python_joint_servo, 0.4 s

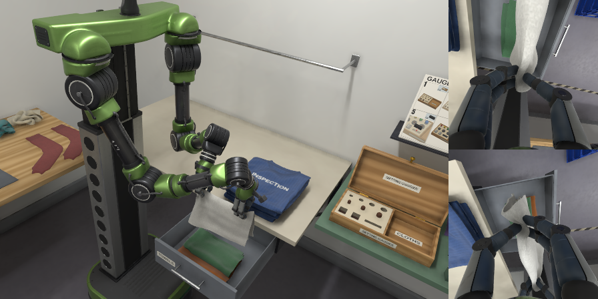R joints -18 21 100 36 -99 127, 552 0 1002, 1 0 -100, -11 -99 0, 1, tips 0 -11 144, 12 7 146, -12 8 146. L joints -28 -2 130 34 -101 138, 372 1 1002, -1 -1 -100, 10 -100 1, 5, tips 0 7 143, 12 -14 146, -12 -15 145. Torso joints 679. Base. Camera 938 -852 1854, -42 73 -53, 84 54 8
right.servo_j([-0.316, 0.364, 1.742, 0.633, -1.722, 2.214])
right.gripper.move(0.001)
right.move_thumb(0.000, -0.011, 0.144)
right.move_index(0.012, 0.007, 0.146)
right.move_middle(-0.012, 0.008, 0.146)
left.servo_j([-0.482, -0.028, 2.261, 0.588, -1.764, 2.408])
left.gripper.move(0.005)
left.move_thumb(0.000, 0.007, 0.143)
left.move_index(0.012, -0.014, 0.146)
left.move_middle(-0.012, -0.015, 0.145)
torso.move(0.679)
base.move(0.000, 0.000, 0.000)

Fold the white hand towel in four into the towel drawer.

right.servo_j([-0.316, 0.370, 1.749, 0.633, -1.731, 2.223])
right.gripper.move(0.000)
right.move_thumb(0.000, 0.004, 0.137)
right.move_index(0.012, -0.005, 0.140)
right.move_middle(-0.012, -0.005, 0.140)
left.servo_j([-0.481, -0.020, 2.272, 0.592, -1.780, 2.417])
left.gripper.move(0.000)
left.move_thumb(0.000, -0.005, 0.136)
left.move_index(0.012, -0.002, 0.141)
left.move_middle(-0.012, -0.006, 0.142)
torso.move(0.668)
